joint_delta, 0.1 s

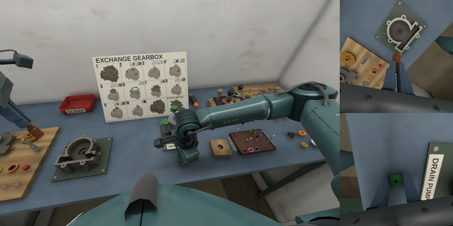R joints 78 34 -101 120 -107 80 -17, 337 -94 874, -1 0 -100, 97 26 -1, 27. L joints 107 71 -89 113 -78 103 -22, 391 328 1101, 1 0 -100, -91 -42 -1, 5. Torso joints 426. Base. Head -9 45. Camera 110 -12 1357, 70 -11 -70, -15 -99 0

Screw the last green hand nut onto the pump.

R505501504504507504498474 L500500500500500500500495 B500500500
